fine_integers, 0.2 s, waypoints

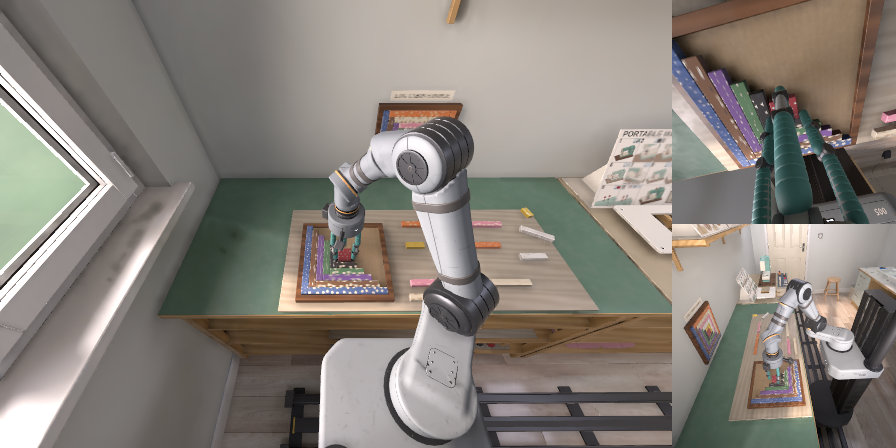R 448 141 854, 0 0 -100, 50 -87 0, 51. Base. Head 0 50. Camera 17 169 1519, 64 0 -77, 0 -100 0
44818,14052,85420,30340,8144,-3,5089,0,0,0,5,8811

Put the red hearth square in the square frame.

44418,14352,84920,30350,8151,24,4504,1,8,0,2,8811
